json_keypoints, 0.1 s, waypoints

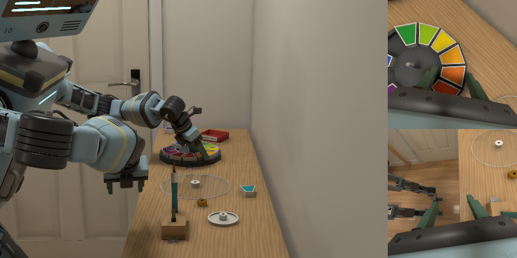R 376 -88 99, -11 63 -77, 98 19 1, 68. L 576 416 36, 45 26 -85, 50 -87 0, 68. Base. Camera 574 -1438 621, -1 97 -26, 100 1 0
{"right": {"points": [390.2, -163.9, 191.0, 333.3, -96.7, 98.4, 419.6, -80.2, 99.0]}, "left": {"points": [521.2, 384.3, 137.7, 597.5, 378.1, 35.4, 553.7, 454.0, 35.7]}, "base": [0.0, 0.0, 0.000]}

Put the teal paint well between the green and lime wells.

{"right": {"points": [391.4, -163.3, 190.7, 333.9, -96.5, 98.1, 420.1, -79.3, 98.7]}, "left": {"points": [522.4, 383.4, 145.6, 598.5, 376.7, 43.2, 555.7, 453.3, 44.0]}, "base": [-0.2, 0.1, 0.000]}
